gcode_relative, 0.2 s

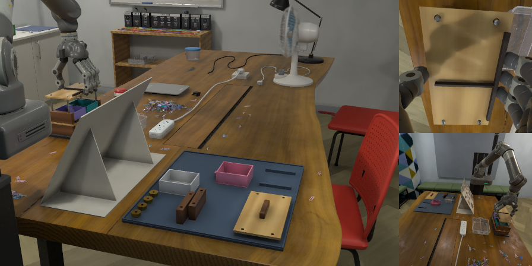R 677 184 165, 0 -4 -100, -1 -100 4, 105, tips 0 -67 176, 30 61 178, 0 61 178, -30 61 178. Base. Camera -765 -788 609, 89 30 -35, 32 -95 0

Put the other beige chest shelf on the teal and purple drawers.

G91 G1 X-0.8 Y-2.2 Z-0.1 A0.0 B0.0 C0.0 S90.3
